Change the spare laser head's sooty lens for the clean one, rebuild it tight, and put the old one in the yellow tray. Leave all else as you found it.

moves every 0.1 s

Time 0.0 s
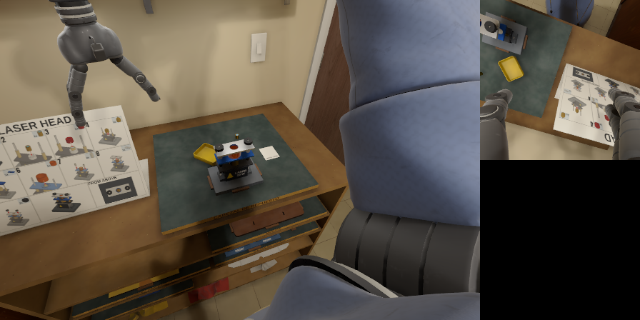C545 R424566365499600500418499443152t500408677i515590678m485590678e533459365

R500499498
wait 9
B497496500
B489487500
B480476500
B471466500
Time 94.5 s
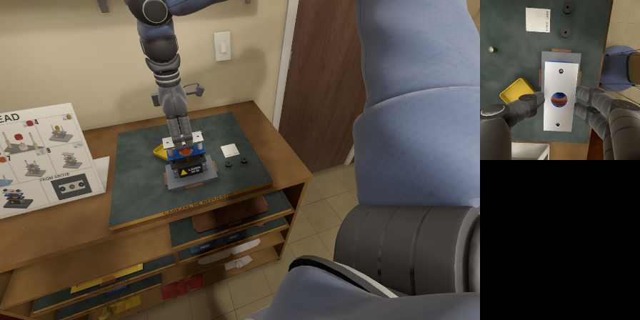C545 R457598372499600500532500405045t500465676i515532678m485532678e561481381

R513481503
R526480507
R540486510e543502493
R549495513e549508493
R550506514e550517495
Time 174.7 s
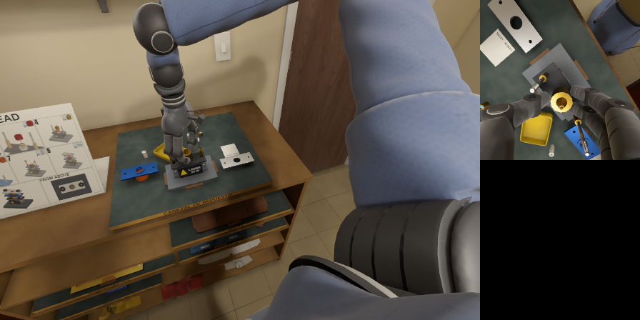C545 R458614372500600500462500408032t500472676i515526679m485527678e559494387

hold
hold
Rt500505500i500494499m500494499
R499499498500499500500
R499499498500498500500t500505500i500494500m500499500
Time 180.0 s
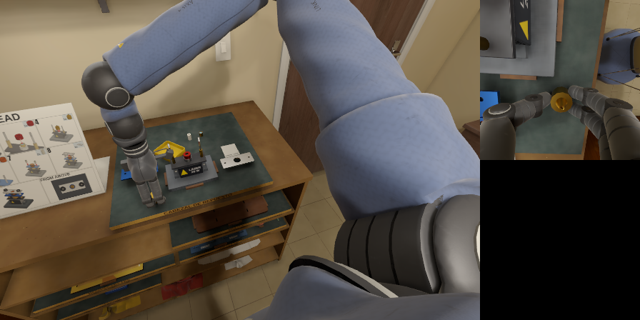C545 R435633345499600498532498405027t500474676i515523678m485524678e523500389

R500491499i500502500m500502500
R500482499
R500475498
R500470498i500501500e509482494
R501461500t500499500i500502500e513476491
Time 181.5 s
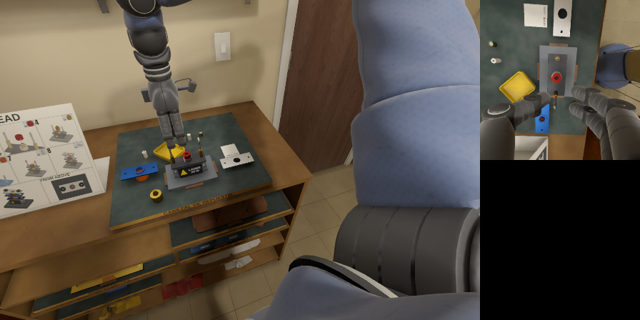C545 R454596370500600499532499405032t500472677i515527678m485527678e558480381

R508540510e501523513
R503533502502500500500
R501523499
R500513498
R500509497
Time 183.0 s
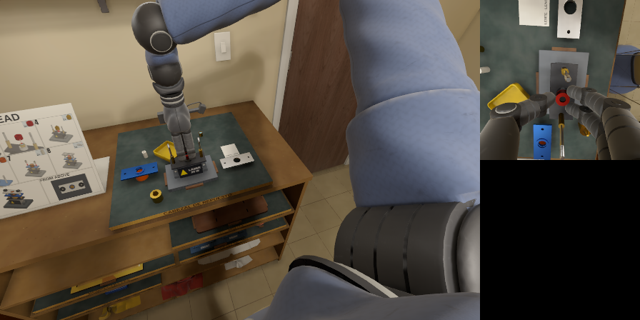C545 R457614373500600500532500405017t500481677i515521678m485520678e557489385

Rt500506500i500495500m500495500
Rt500502499i500499500m500499499
Rt500504498i500497499m500497499
Rt500507497i500495498m500495498
R499498498t500507497
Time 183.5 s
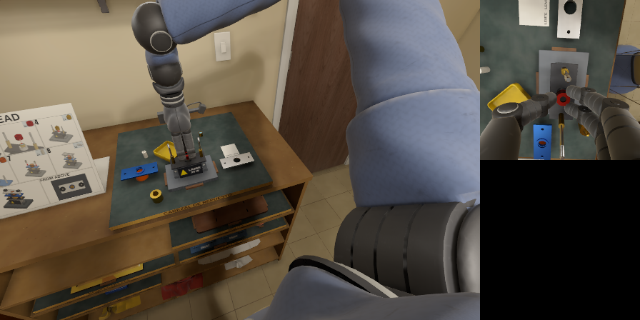C545 R457614373500600500532500405013t500483677i515519678m485519678e557489385

R499491498t500507497i500494498m500494498
R500482499
R501471500e508486492
R502463503e511483490
R507459514e517485490
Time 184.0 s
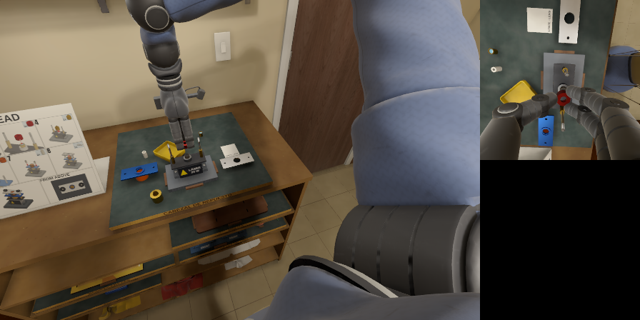C545 R457601374500600500532500405012t500485676i515519678m485518678e560483382

R512464527e521490491
R517483539e521501497
R519504545e518512503
R520521545500500499500e514517507
R518528542
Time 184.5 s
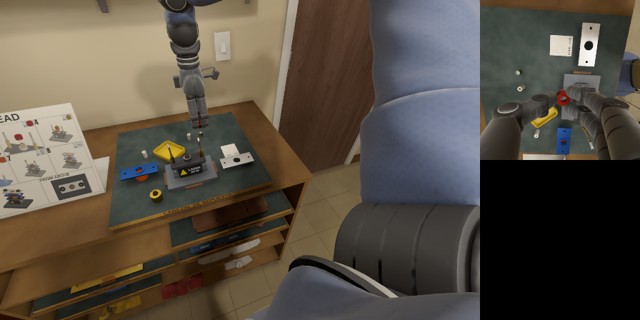C545 R467600397500600499532499405012t500485676i515519678m485518678e570484381

R517533539
R516537536
R515540533e505525511
R513543529e503524510
R510541522e501524510
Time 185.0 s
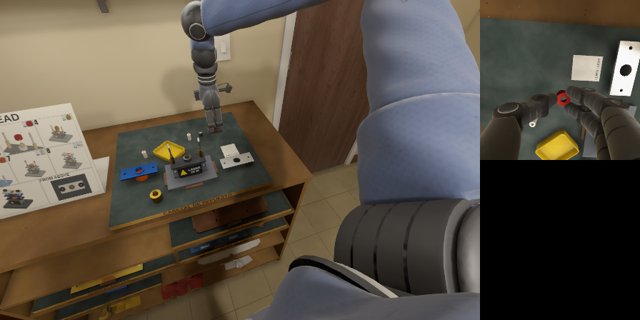C545 R475621415500600499532499405011t500485676i515519678m485518678e573496386

R506536515e502529511
R503527506e504528510
R501517501e504522507
R500506498
hold
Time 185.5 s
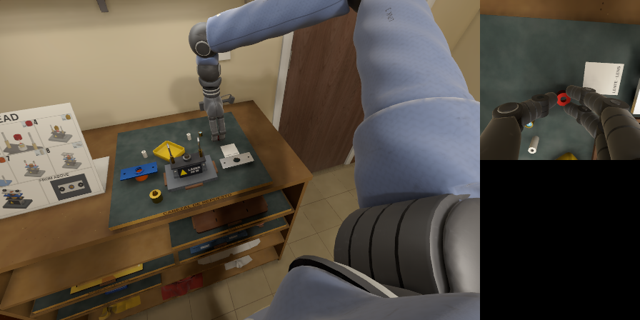C545 R477632418500600500532500405011t500485676i515519678m485518678e574507390

hold
hold
R499501500496500501500
R498503501493500501500
R499505501494500500500t500505498i500493497
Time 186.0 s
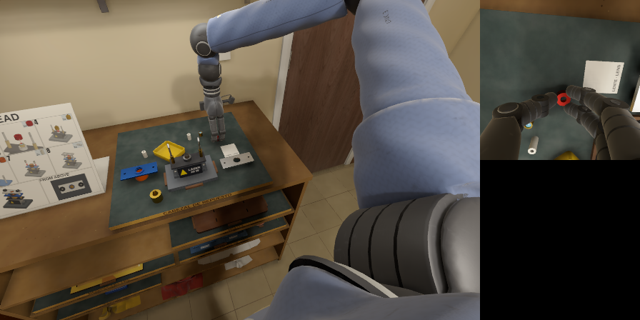C545 R476633419500600494532494405011t500485676i515519678m485518678e573508390

R499504500
R500502499
R500500498
R500500498t500506498i500496499m500494498
hold
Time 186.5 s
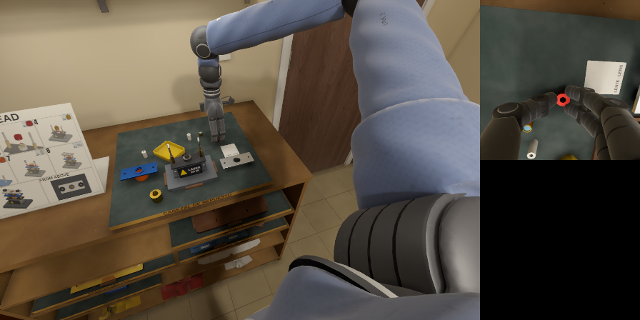C545 R476634419500600493532493405011t500484676i515517677m485518678e572509391

hold
R500499499t500503499i500498499m500497499
R500498499t500499500i500499500m500499500
Rt500498500i500501500m500502500
R500496499t500497500i500503500m500503500
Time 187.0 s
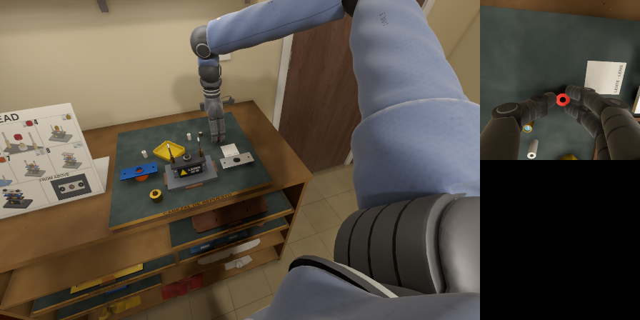C545 R476634419500600493532493405014t500483676i515518677m485519678e572509391

R500489498t500496500i500504500m500504500
R499480497t500493500i500506500m500505500
R497470494i500504500m500503500
R495462489i500501501m500501500e501482494
R492458480501500499500i500500501
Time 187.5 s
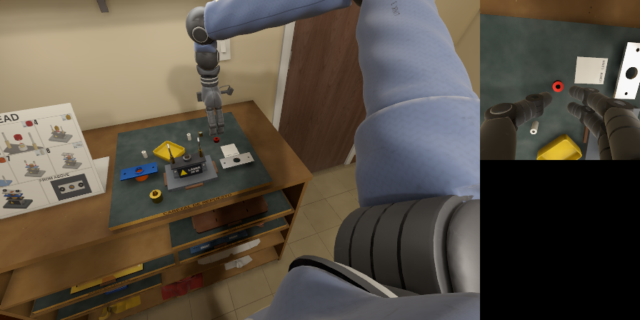C545 R475621416499600493532494405026t500475676i515524678m485524678e574504389

R488457473
R486460467
R485463464500500499500e492480493
R484466462e487470489
R482470459500499499500e484467487
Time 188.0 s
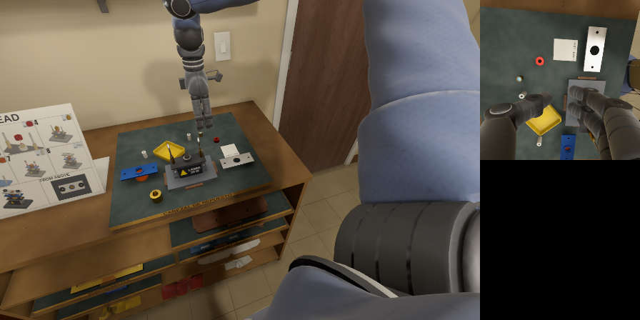C545 R467601398501600495532495405026t500475676i515524678m485524678e571491384

R481474456e483474489
R481480455501500499500
R481491455
R480503456500500499500
R484522466e477507507
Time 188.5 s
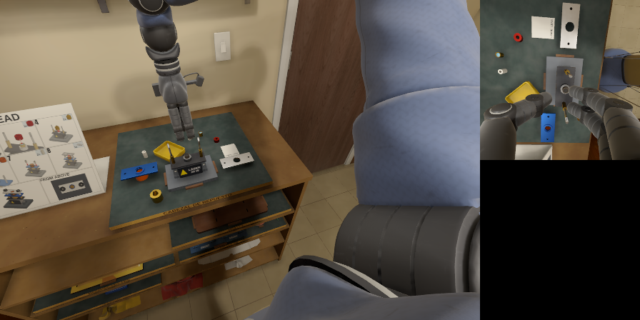C545 R458595377502600497532496405026t500475676i515524678m485524678e560481381

R490536478500500499500e480514510
R496538489e487520512
R499533496e494522512
R500522499e499516508
R500513498e500510505
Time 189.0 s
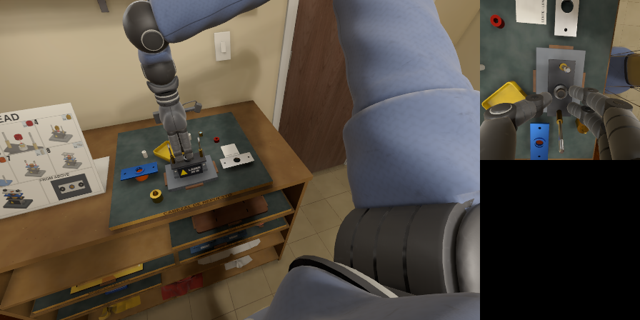C545 R455614371503600497532496405026t500475676i515524678m485524678e553488385

R500505498
hold
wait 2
Rt500505500i500494500m500495500
hold
Ri500494500m500494500
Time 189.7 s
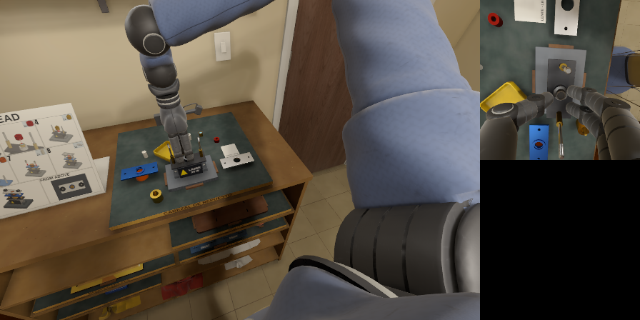C545 R455615371503600497532496405021t500478676i515521678m485521678e553489386

Rt500505500i500494500m500494500
R500499498i500494500m500494500
Rt500504501i500494500m500494500
Rt500499500i500500499m500494499
Rm500494500
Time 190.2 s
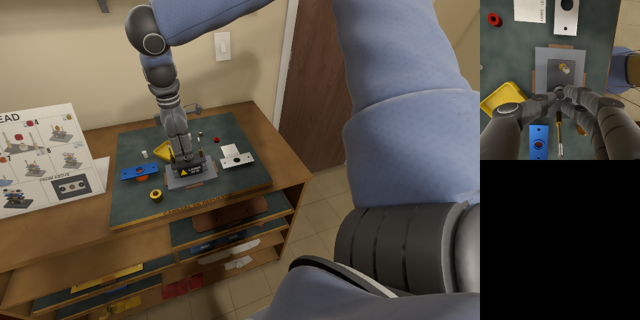C545 R455615371503600497532496405008t500483677i515515679m485512678e553489386

Rt500500499m500495500
Rt500506499i500494499m500499499
Rt500510497i500491498m500497498
Rt500511496i500489497m500496497
R500496499
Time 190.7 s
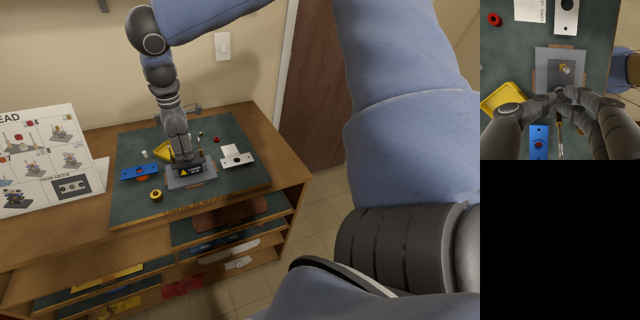C545 R455615371503600497532496405003t500485676i515515679m485506676e553489386

R500491499i500488496
R500486498
R500482498
R498474499
R494463500e502482490
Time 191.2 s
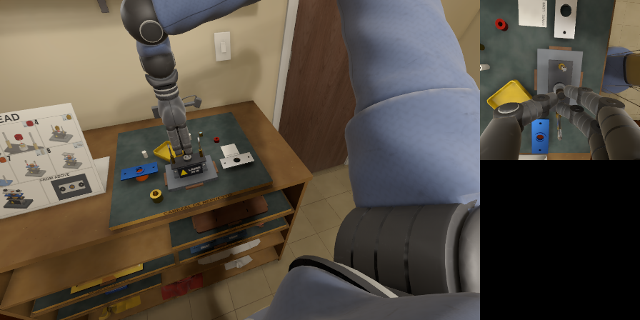C545 R456609371503600497532496405001t500486676i515515679m485504675e555486384

R485458503499500499500e491478488
R471462507e476481490
R459476510499500498500e462489495
R452493513e452498498
R451509514499500499500e449506501
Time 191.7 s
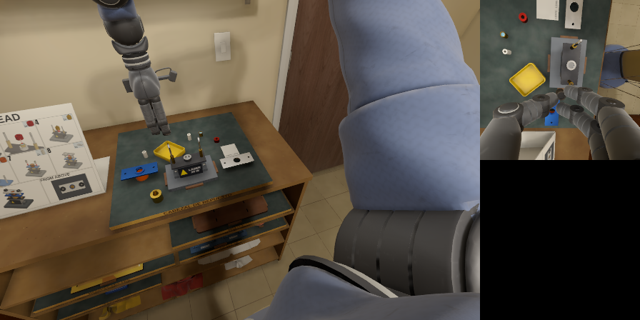C545 R439592377505600495532494405001t500486676i515515679m485504675e540477380

R452517513
R454522512500500500500
R457527511
R458530511500500500500
R459532511
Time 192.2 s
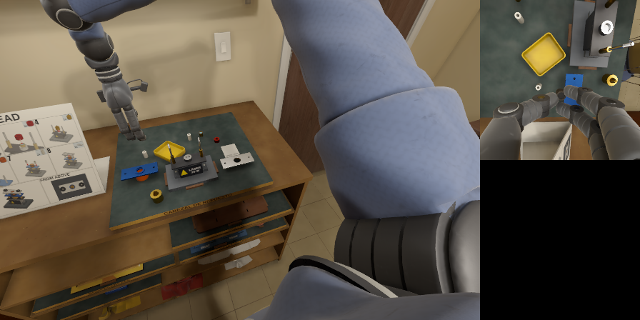C545 R415605384507599493532491406001t500486676i515515679m485504675e513486380

R461535511500500500500t500507498i500487495e455525498
R464537510
R469537507501500500500
R478536505
R487530503500500500500
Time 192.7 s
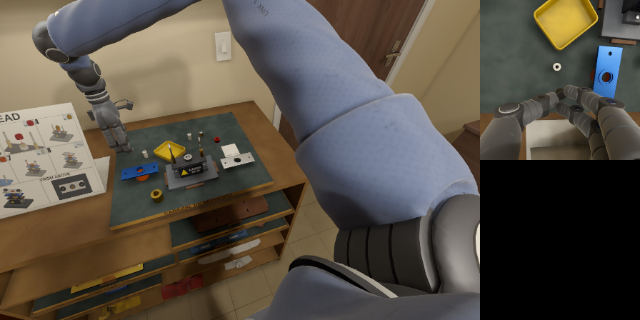C545 R397625390509599492532490406001t500486676i515515679m485504675e492499378

R495521501
R499511499
R500503499
R500500499501500501500
hold
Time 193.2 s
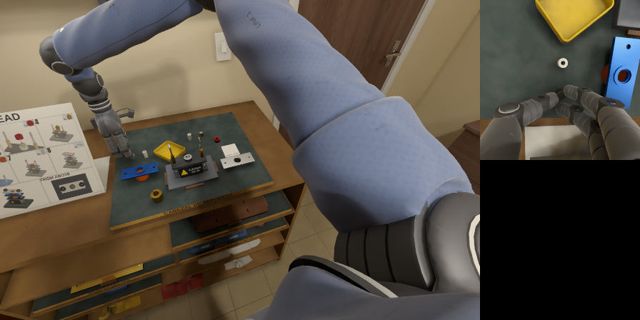C545 R395631390508599492532490406001t500486676i515515679m485504675e490504379

hold
R500502498
R501505497
R501505498
R500503499
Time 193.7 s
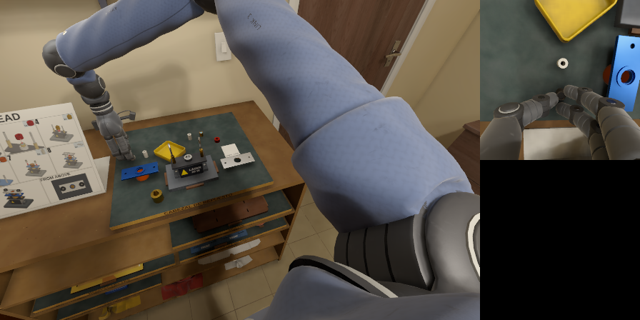C545 R396633390508599492532490406001t500486676i515515679m485504675e490505380

R499502498
R500502498
hold
hold
Rt500505498i500490496
Rt500502499i500497499
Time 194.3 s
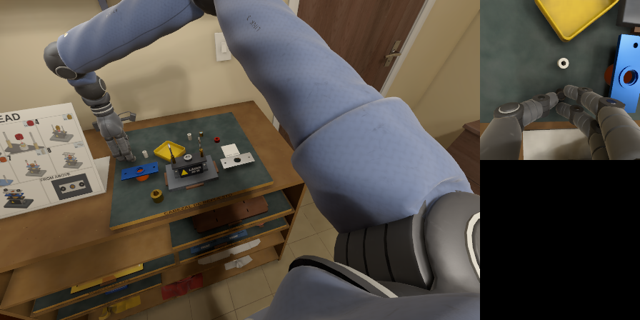C545 R396634390508599492532490406001t500486676i515515679m485504675e490506380

Rt500499500i500501500m500501500
Rt500498500i500502500m500503500
Rt500497500i500503500m500504500
Rt500495500i500504499m500505500
Rt500489500i500508499m500514502
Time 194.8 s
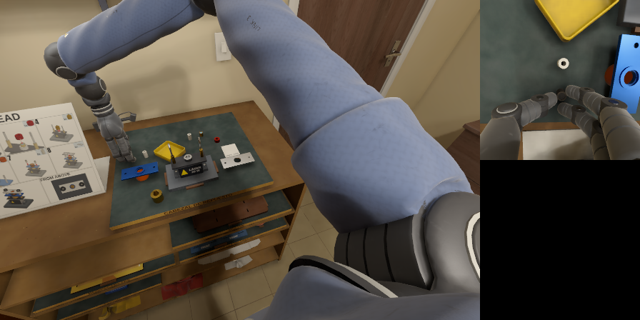C545 R396634390508599492532490406007t500483676i515519679m485508675e490506380

Rt500487500i500506499m500514502
Rt500488501i500503500m500512502
Rt500491501
R499499499t500494502m500503501
R499494499
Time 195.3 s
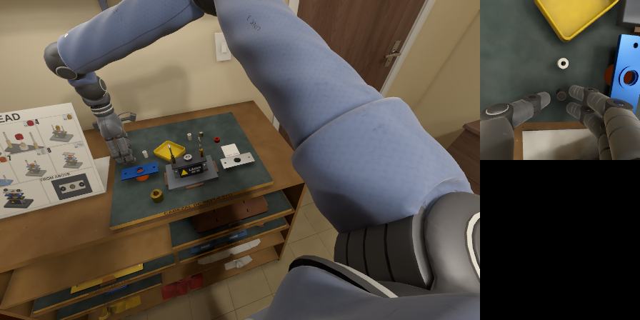C545 R396634390508599492532490406029t500472676i515524678m485522677e490506380

R500489499
R500484499t500502501
R502482499t500505500
R512477505501500501500t500506499e513486500
R524473513e525483504
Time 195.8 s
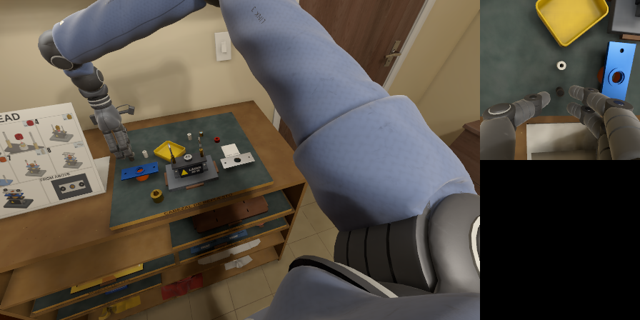C545 R398626391507599493532491406028t500473677i515524678m485523678e494500380

R536476520e535485508
R543483523500500501500e539490510
R545490525e540494510
R545492526501500500500e539496509
R545494525e538497508
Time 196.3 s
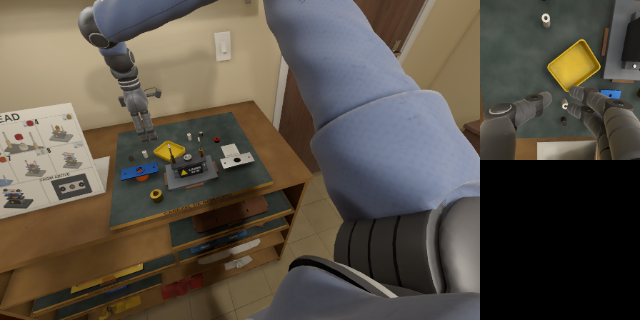C545 R420618404505600494532493406026t500475676i515524678m485523678e516494384

R546496526501500500500e539499507
R545498525e538501507
R546501526501501500500e538503506
R545504525e536504505
R545508525501500501500
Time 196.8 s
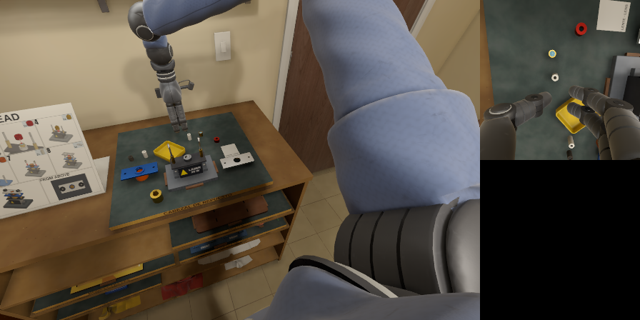C545 R445619419504600495532494405026t500475676i515524678m485523678e538493387

R538514521e534522511
R530520516501500500500e526528512
R516520509
R504514502
R499506498
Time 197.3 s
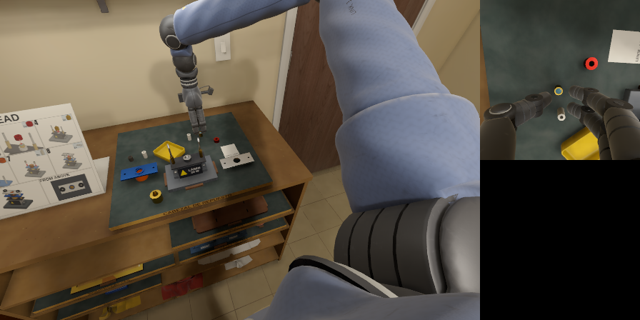C545 R458628426503600496532495405026t500475676i515524678m485523678e549502391

R499500497501500500500
hold
hold
R500501500
R499504501
